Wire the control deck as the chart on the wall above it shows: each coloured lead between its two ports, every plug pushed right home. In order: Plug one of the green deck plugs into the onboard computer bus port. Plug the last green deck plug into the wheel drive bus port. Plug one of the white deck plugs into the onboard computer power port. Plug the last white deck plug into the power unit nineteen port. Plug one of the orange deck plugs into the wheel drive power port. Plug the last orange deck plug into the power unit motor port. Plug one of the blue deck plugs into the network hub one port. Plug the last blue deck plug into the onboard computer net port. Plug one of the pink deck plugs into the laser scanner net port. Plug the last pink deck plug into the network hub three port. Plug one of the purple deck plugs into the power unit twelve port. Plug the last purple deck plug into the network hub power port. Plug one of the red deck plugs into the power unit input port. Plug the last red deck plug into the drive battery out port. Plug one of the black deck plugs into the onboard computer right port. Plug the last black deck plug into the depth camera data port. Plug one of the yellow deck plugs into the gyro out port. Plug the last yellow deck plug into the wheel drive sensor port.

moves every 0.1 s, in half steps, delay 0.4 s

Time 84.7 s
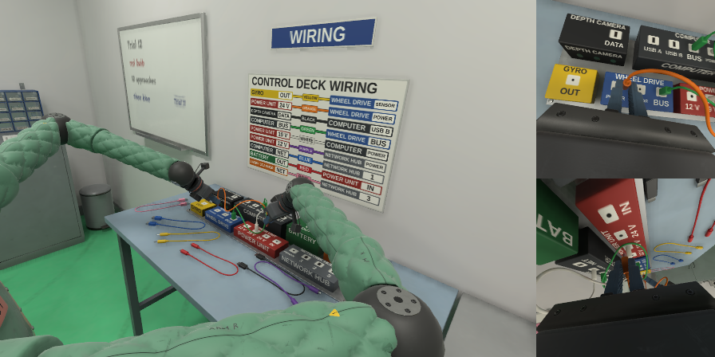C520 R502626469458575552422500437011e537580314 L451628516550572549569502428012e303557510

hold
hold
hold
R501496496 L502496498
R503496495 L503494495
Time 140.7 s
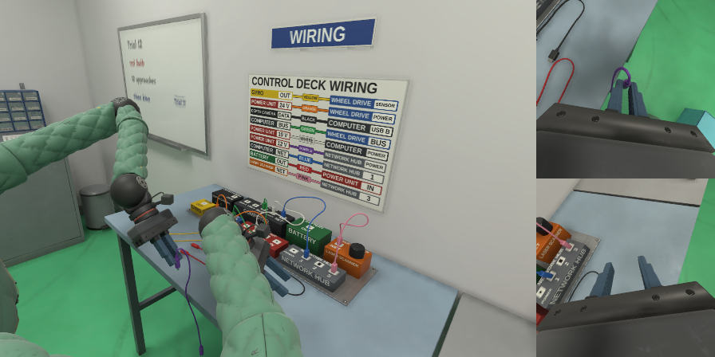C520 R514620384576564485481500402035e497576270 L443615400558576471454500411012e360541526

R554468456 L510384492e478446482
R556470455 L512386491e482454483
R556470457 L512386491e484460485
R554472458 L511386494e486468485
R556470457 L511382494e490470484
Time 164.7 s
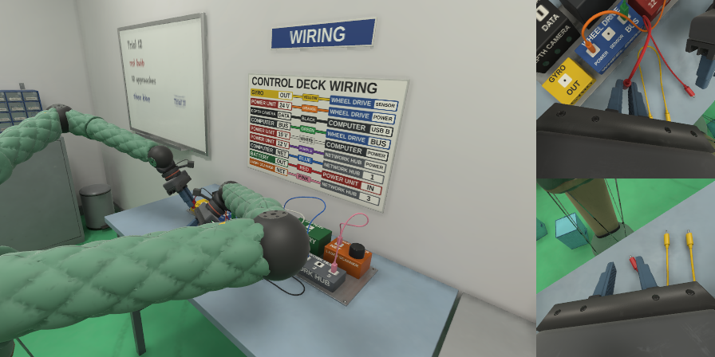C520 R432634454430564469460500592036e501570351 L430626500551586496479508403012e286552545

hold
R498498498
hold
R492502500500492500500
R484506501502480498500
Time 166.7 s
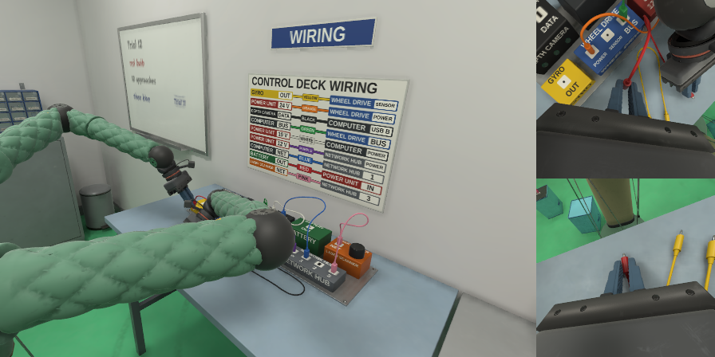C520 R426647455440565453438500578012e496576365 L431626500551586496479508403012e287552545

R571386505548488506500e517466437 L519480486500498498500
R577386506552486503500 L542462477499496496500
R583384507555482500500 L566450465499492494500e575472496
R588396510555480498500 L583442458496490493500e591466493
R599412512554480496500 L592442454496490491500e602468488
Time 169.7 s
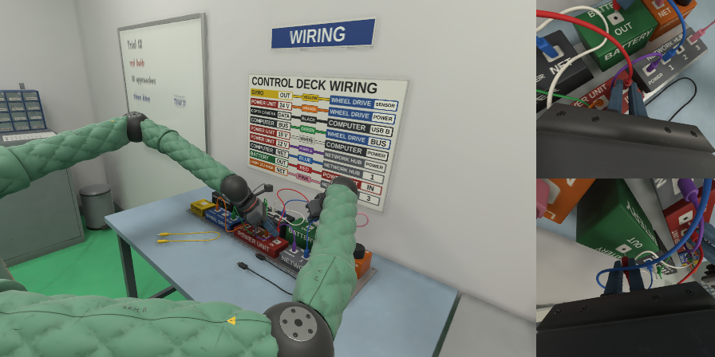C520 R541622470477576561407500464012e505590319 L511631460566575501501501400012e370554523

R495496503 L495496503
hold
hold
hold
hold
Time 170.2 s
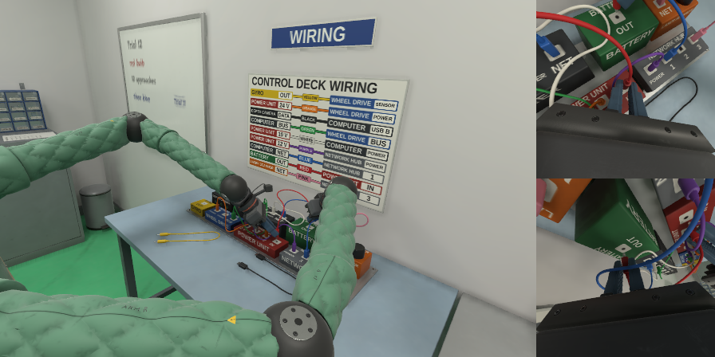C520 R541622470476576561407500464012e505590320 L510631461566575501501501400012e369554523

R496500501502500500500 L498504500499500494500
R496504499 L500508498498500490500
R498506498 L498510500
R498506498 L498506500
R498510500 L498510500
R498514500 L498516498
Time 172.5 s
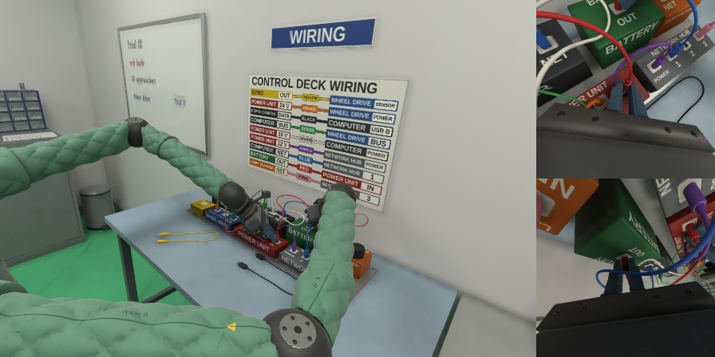C520 R541626470476575561407500464012e505593319 L511637461569572501501500400012e369559524

R500432492 L478442501
R500410490 L471424498e484458501
R500388490 L475404499e483446498
R499374488500502500510 L484388499500500500510e486442493
R495382485497508507500 L490380500e488444490
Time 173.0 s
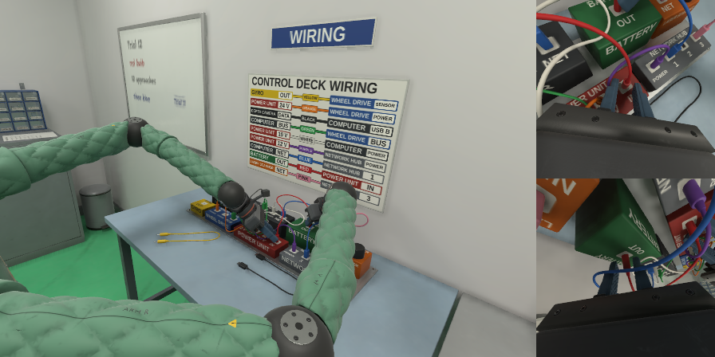C520 R541624470476575561407500464026e505591319 L510634461570572499500499400026e368558525

R486400483495514515500 L492374500e489444488
R465442479489530533500 L492372500e487446488
R447480474482544551500 L492372500e489452488
R436510469475556563500 L492372502e491454486
R434522467472558567500 L488380503504500501500e493458485
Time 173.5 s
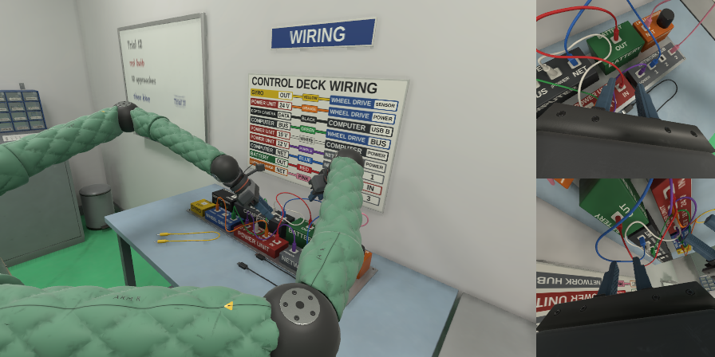C520 R541597467477575562406498467027e505579318 L505610461570572500500499400036e361543526

R430528468470560570500 L476398511514504507500e490456484
R430528468468560568500 L460422521528508515500e486452483
R428526468464560569500 L438456536544516523500e484448481
R428526470460558570500 L420480548559522534500e481444478
R433526472459556568500 L409496554565526543500e484446475
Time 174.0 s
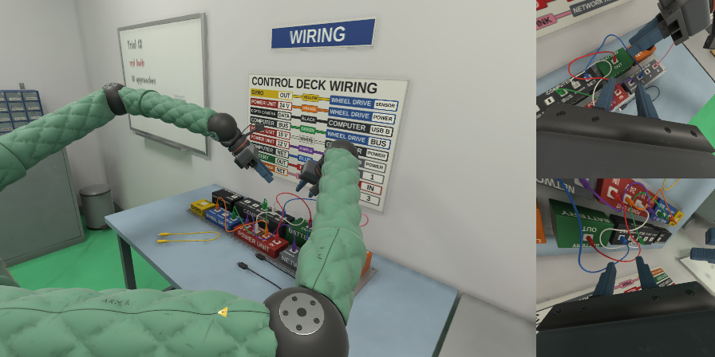C520 R529592460468573560412454509036e505576309 L503578461569572500500500400036e354527523

R433528472457556567500 L406504557564528550500e488450472
R434526469455556567500 L406506557561530556500e494454471
R434528469451554568500 L404504557558530561500e498458470
R437530473452550563500 L405504555551530565500e504462471
R441536474453546557500 L405504555546530570500e506466470
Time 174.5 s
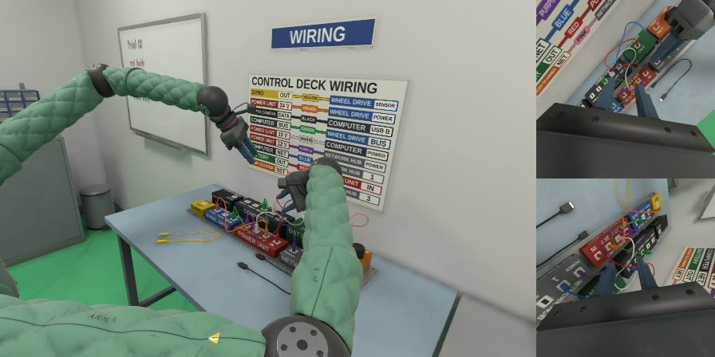C520 R511600452455568558472428564036e504576298 L487567471553582523480538410036e346511518

R448546478461538545500 L407504555540528573500e512472471
R455560479469528537500 L407506555537528576500e515476472
R466572483479518525500 L413508551530522571500e514484481
R470582484483512518500 L414514549522518565500e512492487
R471582488488510513500 L421518544515512552500e505500497
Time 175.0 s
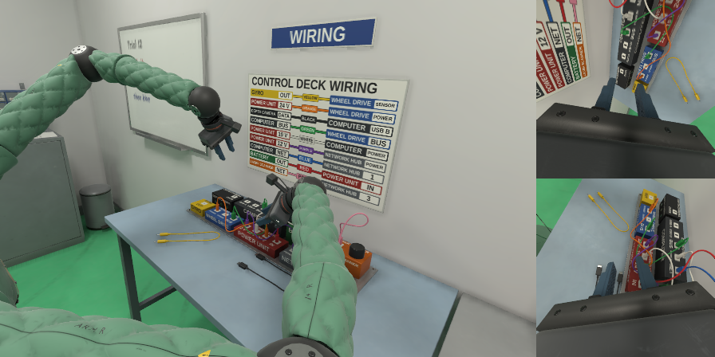C520 R495609445444562555542465583036e503574290 L464569485519582553433550445036e341498511

R473576487490510510500 L430522537510508539500e501506504
R481554490491506508500 L451518527505504525500e506510507
R486538493493504506500 L467512517503502516500e508510507
R493516497 L483504508e511508504
L493502504500500502500
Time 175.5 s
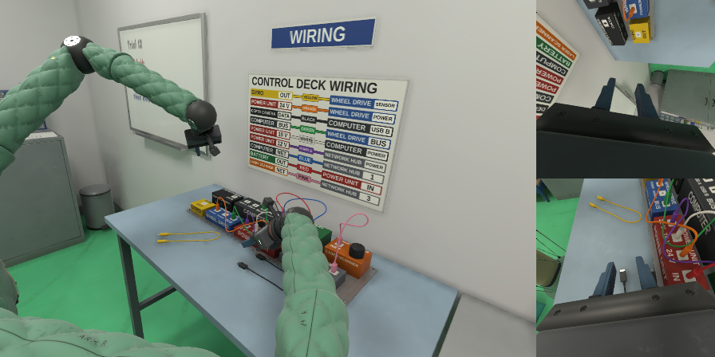C520 R486628440439559553562494578036e502580287 L442572498486568572405512470036e339492507

L496498501
hold
R496498501 L496498499500500500540
R496508501503500503500 L498498500500500500540
R496520499508498509500 L498498500500500500540
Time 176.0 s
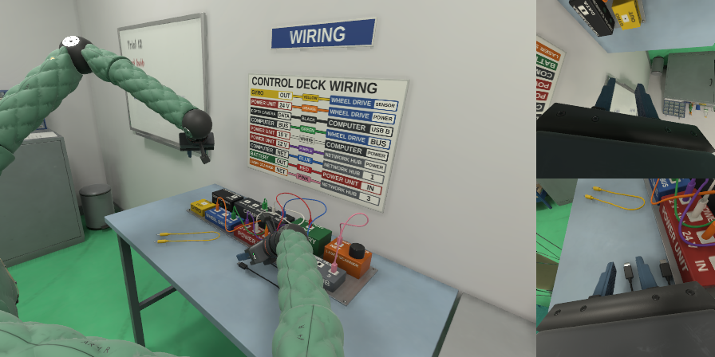C520 R483637439439559552565500576036e502583286 L435575502479564574404500472036e337493508

R498532498511498512500 L498498500500500500540
R498540498509498512500 L498498498500500500540
R498532500506500507500e501530512 L496498499500500500540
R496520501502500502464 L496496501500500500540
R496506501 L494496501500500498538
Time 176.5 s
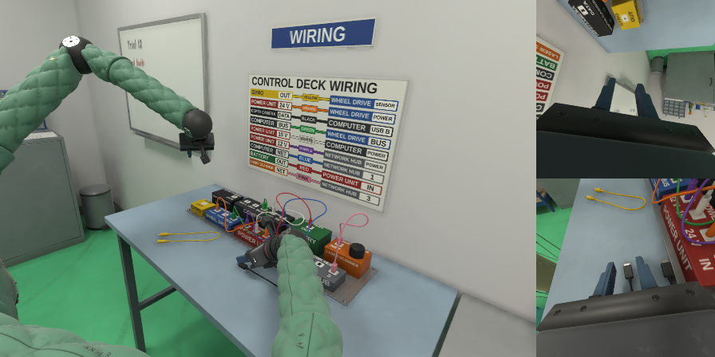C520 R483640439436555554564500577036e502586286 L435575502479564574404500472036e338493508

R496500501500500500500
hold
hold
hold
R498496498 L500500498
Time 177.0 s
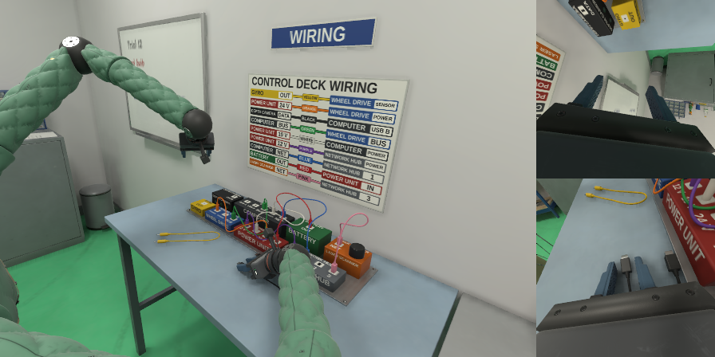C520 R483647439433550555564500577021e501592286 L435575502479564574404500472077e337493508

R499484496502498498500 L510504488
R502472491505496493500 L527512472
R510460471514486481500 L550524446e588514471
R520456449526474468500 L570536426e615520457
R531458426539462453500 L585540410500498500500e629528446
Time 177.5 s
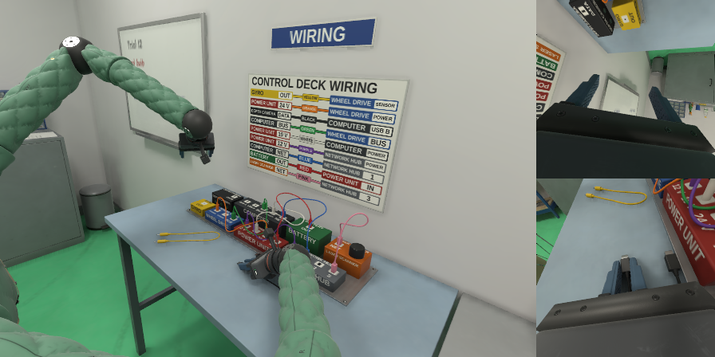C520 R483647439433550555564500577016e501592286 L435575502479564574404500472088e337493508

R538466410547452443500 L590544405e633540441
R541470403550446438500 L588544407e627544436
R543470403548442438500 L587544408500500500500e623550433
R541472403546440439500 L587544408e620556429
R543472405546438439500 L588546407e617560424
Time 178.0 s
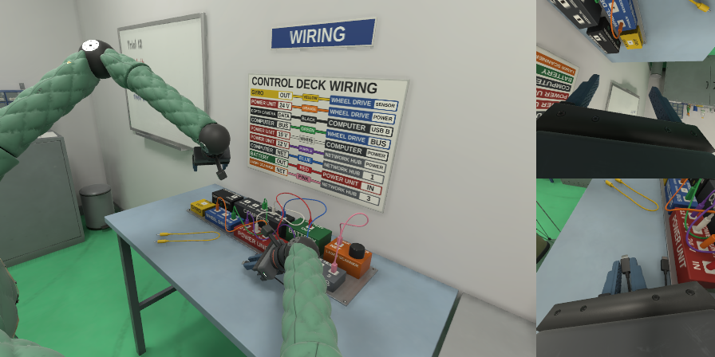C520 R488638426437556553542467585016e499589276 L452583485478564574404500471088e358495499

R547474404545436441500 L590546407500498498500e613564418
R547480404543434442500 L587546408e607568416
R547486404541432442500 L582550415e598572415
R545488406539432445500 L570554426e586576424
R547490406537428445500 L557562441e574578435
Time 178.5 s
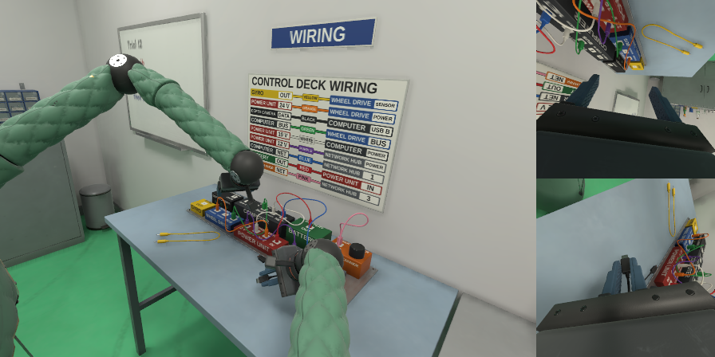C520 R500631401444567549469429563016e491587256 L476596460477564574404499471088e386506481

R548492408535426445500 L542570456e562576448
R550492407533424446500 L532578467500500500500e556578455
R550490407532422448500 L527580472e552580458
R547492412529424453500 L525578472500500498500e546578459
R542492419526430458500 L523570475e539574463
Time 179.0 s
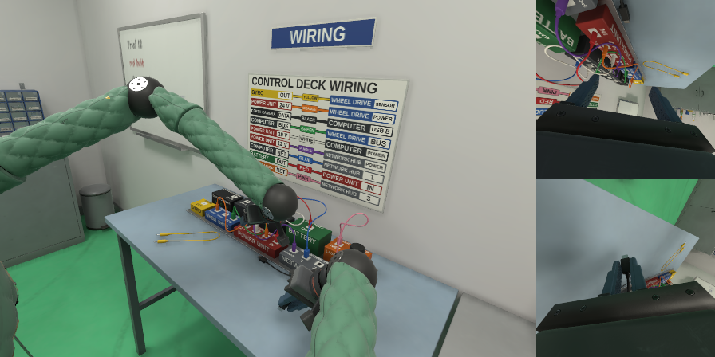C520 R513629376453577542415447501016e482585241 L495611440476564573405500470088e407521462

R532492440520446467500 L516552480e532562469
R520492459511462477500 L510536488e525550474
R508494482506480489500 L503514497
L498504500
hold
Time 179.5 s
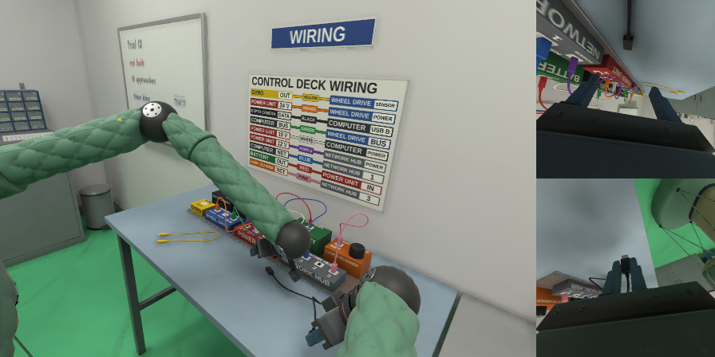C520 R525628353462585536423492436016e475583230 L502631433476564573405500469088e418536453

hold
hold
hold
hold
hold
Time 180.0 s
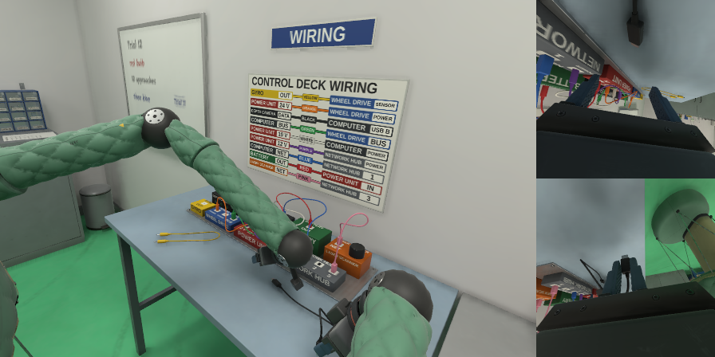C520 R527627350463586534432500427016e473583228 L503634432477564573405500469088e419540452

hold
hold
hold
hold
hold
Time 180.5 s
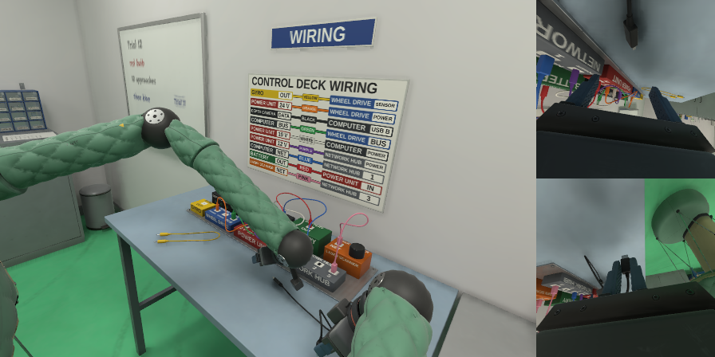C520 R527627350463586535431500427016e473583228 L503634432477564573405500469088e420540451

L506498489496496499460
L513498475491492498460
L524498460489488494460
L531496452486486493477e524546460
L526498460487488495500e523544462
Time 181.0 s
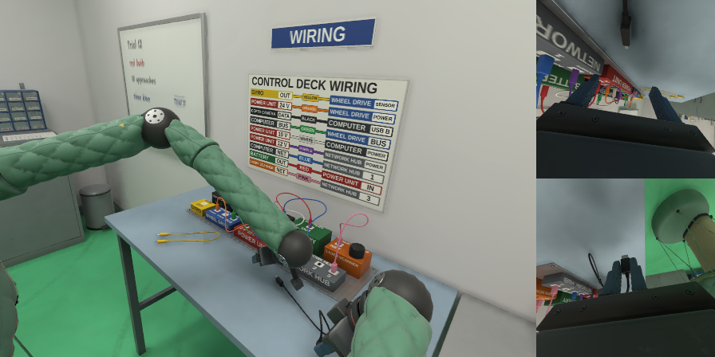C520 R527627350463586535431500427016e473583228 L504634432476564573405500469088e419540452

L516498470491492496500e518534468
L506496489
L499496496
hold
hold
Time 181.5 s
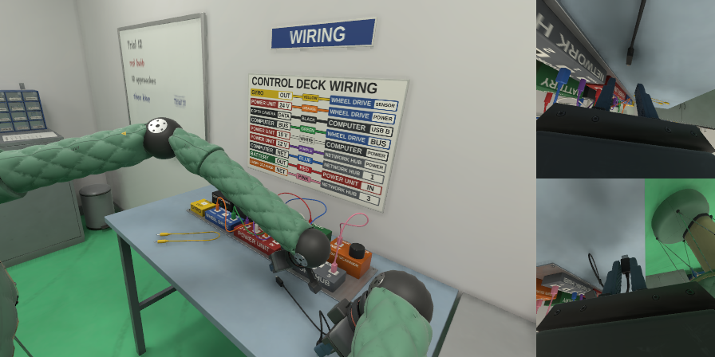C520 R528627350463586535431500427016e473583228 L511635421472572563409500459035e423546447

L498506500
L498516500
L498530500
L498540500498502500500
L498542500
L498538500e512542481
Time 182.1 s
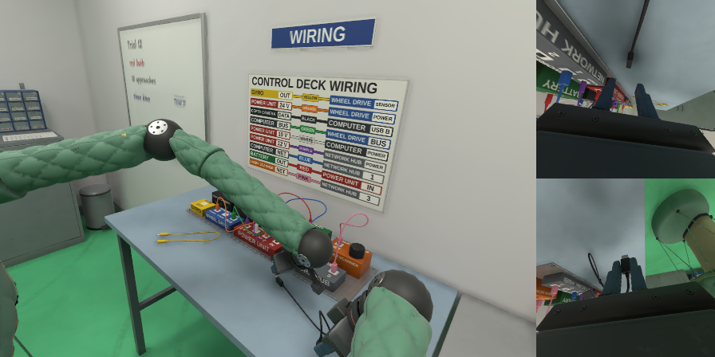C520 R527627350463586535431500427016e473583228 L511636420472573562409500459035e423547445

L496526501
L496512501500500500465
L496504501
hold
hold
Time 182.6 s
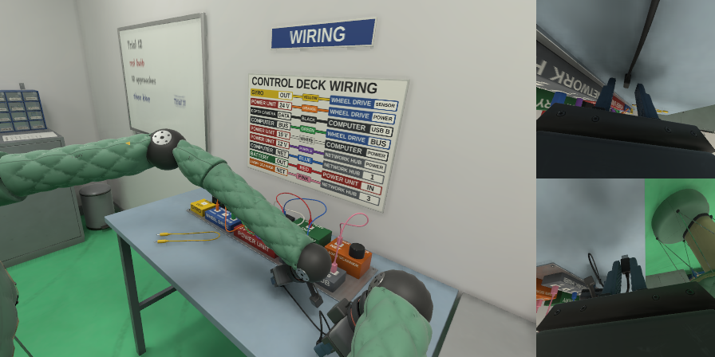C520 R528627350463586534431500427016e473583228 L512646420472574562409500459035e425554445

hold
hold
R497494503 L498494500
R492490520 L497482503502500498500
R487484544 L494466510503498493500
R480474578 L487442525504490483500
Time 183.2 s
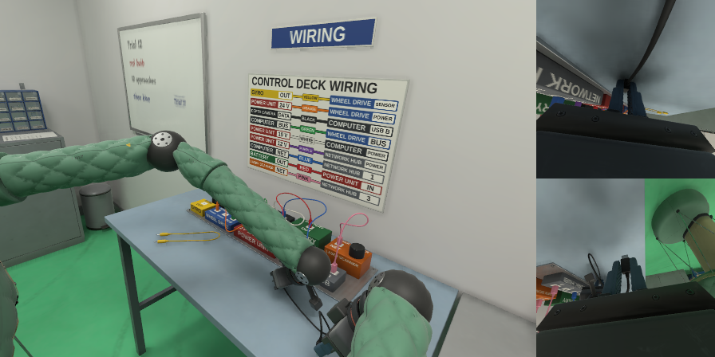C520 R527627350463586535431500427016e473583228 L511648420472574562409499459009e425555445

R474466606 L479424545506482470500e477442536
R468460626 L472412567509474457500e460420554
R465458634 L464404581511468446500e447414569
R467462634e559504604 L461406584508466443500e438420575
R468470636e557502611 L462406588506464441500e432424574
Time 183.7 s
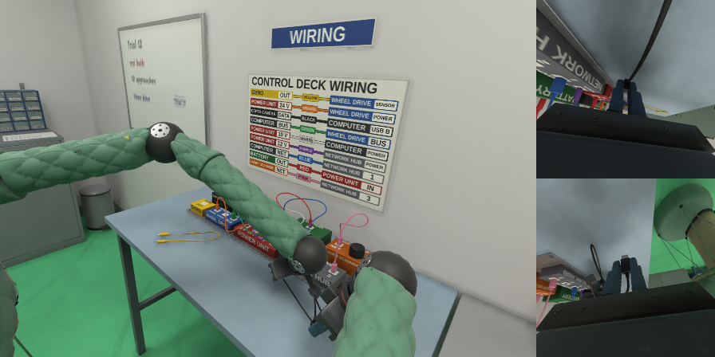C520 R525624361463586534431500427016e477583234 L510639424476574563411508456009e423550448

R468478638e553504615 L461420592502464442500e430438574
R468488638e548510621 L460438599500464445500e429452577
R466490638e543510624 L456462608498466445500e426468583
R468492638e537508625 L453480614497468447500e427484587
R466494638e532506630 L450490619495470448500e422498593
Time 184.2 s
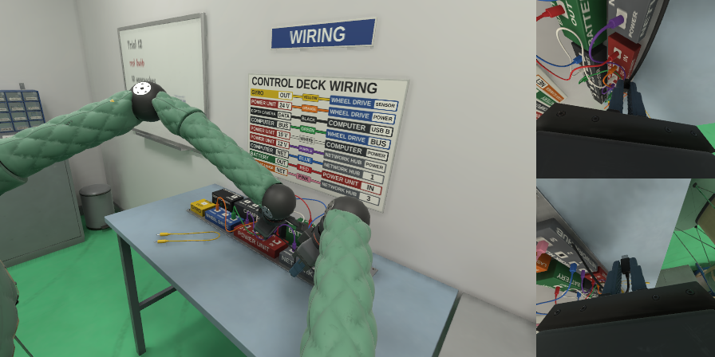C520 R518616396463587534431500427016e492584257 L502616445495577564442550436009e406524468

R465494641e525506636 L449494624491468449500e418506593
R465494641e519504637 L449494624489468449500e413514592
R467494640502502498500e511504639 L450492621487470450500e411522591
R468492636e506504640 L452496619487470450500e410530587
R466494638e499502646 L451496623485470450500e406538586
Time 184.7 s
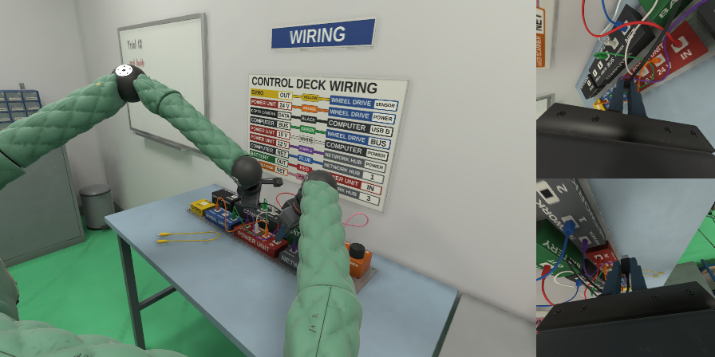C520 R510614432463586534432499427016e502584288 L491610475514577563492564423009e383513491

R467494640e491500647 L451496623483470450500e400548585
R467494640e483500649 L452496621479472451500e397556582
R467492640e474500653 L452496621477472450500e394564578
R468494638e465498653 L454498618477472452500e398568569
R471502629e457502644 L460518599481478461500e422572556
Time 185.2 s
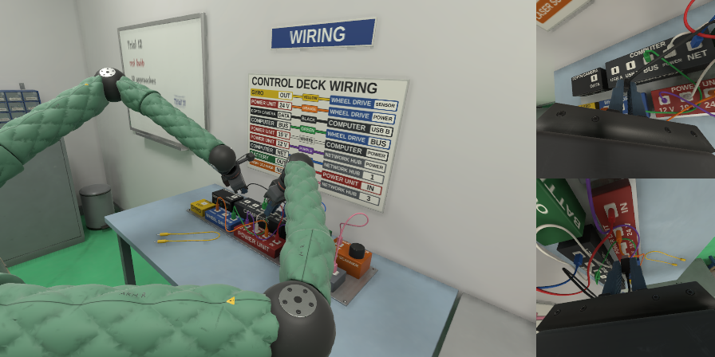C520 R502614469464587534431500427016e505583322 L479609507531574559539546421009e356515515

R471512621e452508639 L468538579483482469500e444576545
R479530592e458518609 L481558547489488478500e480566529
R487544562e466528579 L491566524493494487500
R498542529 L497554505
R500530508 L498532498
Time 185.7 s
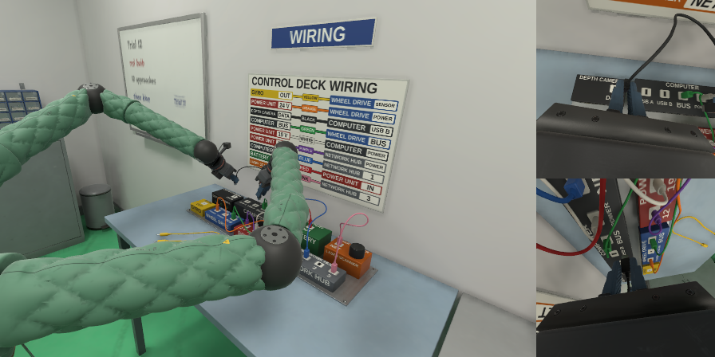C520 R494614505464587534431500427016e499581358 L468612536547570554569509428009e327529534

R500514498 L497512497
L498500498500498500500
hold
hold
hold
